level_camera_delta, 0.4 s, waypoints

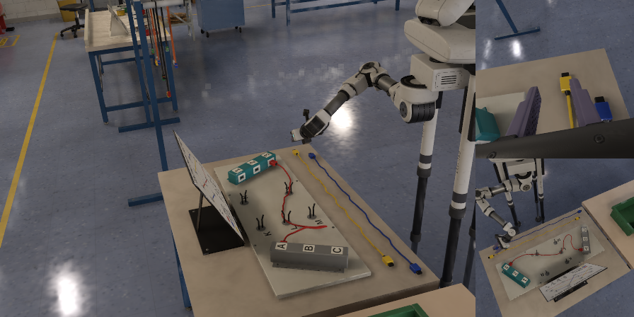R 195 970 2039, -25 60 76, 95 -1 31, 37. Base. Camera 1080, -4 46 89, 100 8 0

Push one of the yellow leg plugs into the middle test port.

R503560540500506500500 B500500500
